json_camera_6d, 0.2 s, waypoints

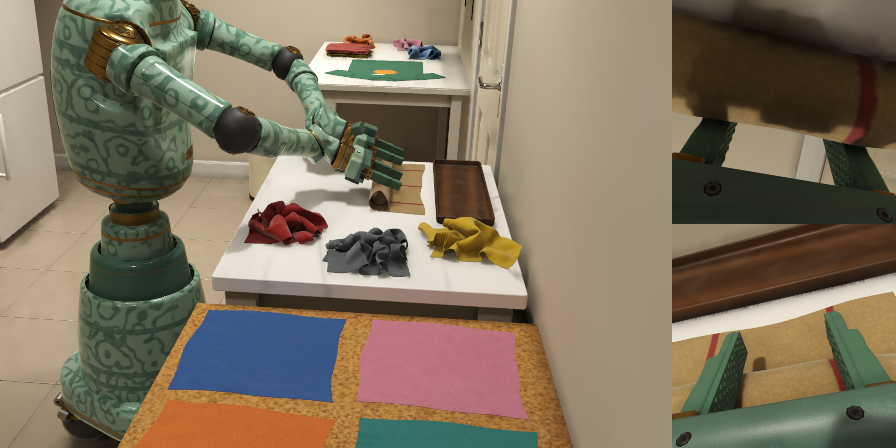R 141 -104 1789, 92 39 7, -9 39 -92, 60. L 159 -174 1955, 92 38 8, 8 -39 92, 59. Base. Camera 1461, 2 -92 -38
{"right": {"position": [0.141, -0.104, 1.789], "rotation": [0.386, -0.835, -0.391, -0.094, 0.386, -0.918], "gripper": 0.060}, "left": {"position": [0.159, -0.174, 1.955], "rotation": [-0.376, 0.840, 0.392, 0.084, -0.390, 0.917], "gripper": 0.059}, "base": [0.000, 0.000, 0.000]}

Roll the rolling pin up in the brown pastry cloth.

{"right": {"position": [0.154, -0.100, 1.788], "rotation": [0.390, -0.833, -0.392, -0.092, 0.388, -0.917], "gripper": 0.060}, "left": {"position": [0.172, -0.169, 1.957], "rotation": [-0.379, 0.838, 0.393, 0.085, -0.392, 0.916], "gripper": 0.059}, "base": [0.000, 0.000, 0.000]}
